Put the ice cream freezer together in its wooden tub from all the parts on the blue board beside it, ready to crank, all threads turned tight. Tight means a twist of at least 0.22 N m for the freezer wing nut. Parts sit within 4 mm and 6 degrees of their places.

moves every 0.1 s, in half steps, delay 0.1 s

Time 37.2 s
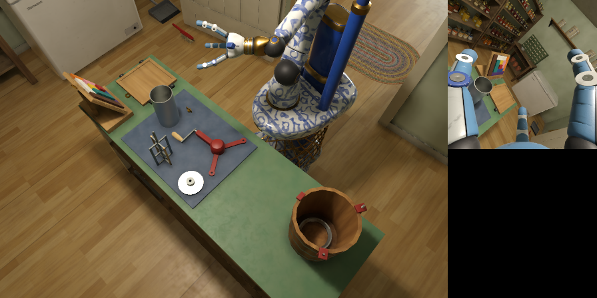C560 R479701475401507515512471595142t500418647i571541647m429541647e590690530

hold
R500494500
R500480500e500482500
R500464500e500464500
R500452500e500454500
R500448500e500456500
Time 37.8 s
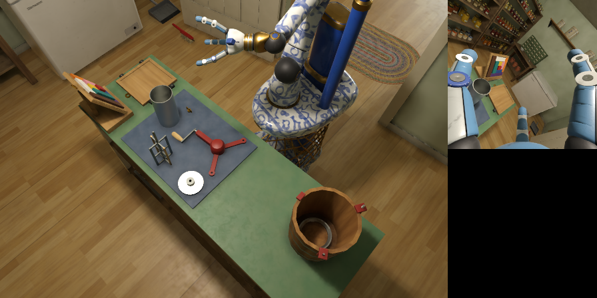C560 R479695475401507515512471595142t500418647i571541647m429541647e590686530

R500452500e500458500
R500460500e500458500
R500472500e500458500
hold
hold
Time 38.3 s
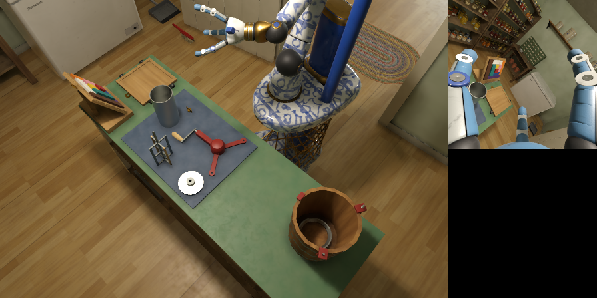C560 R479685475401507515512471595142t500418647i571541647m429541647e590675530

hold
hold
hold
R497498499
R494492492496498502500
R483480477492492506500e499492483
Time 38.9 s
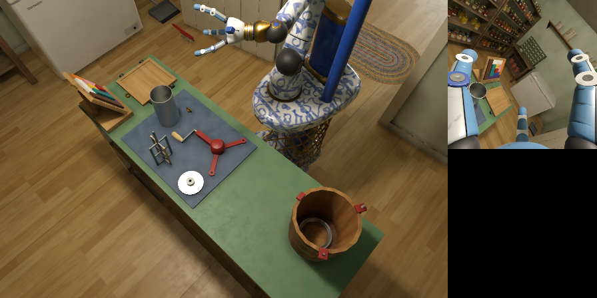C560 R478685475401507515512471595142t500418647i571541647m429541647e590674530

R467466458485486511500e496484469
R451454439481480516500e491476453
R436450422476472516500e483472442
R422456411474464510500e473470431
R410472405474458501500e462470425
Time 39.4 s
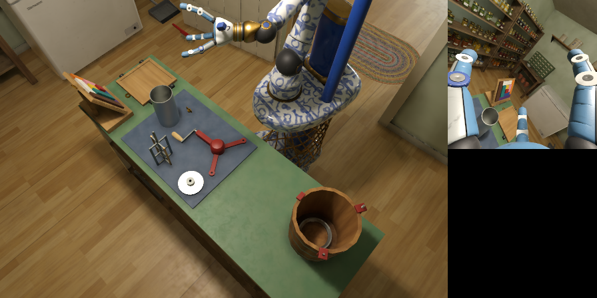C560 R466674460400497498498488599142t500418647i571541647m429541647e587669520

R401496408475456490500e447472421
R393532425479458475500e432474424
R387572454484466457500e417480429
R387612492489478439500
R395644530492492424500
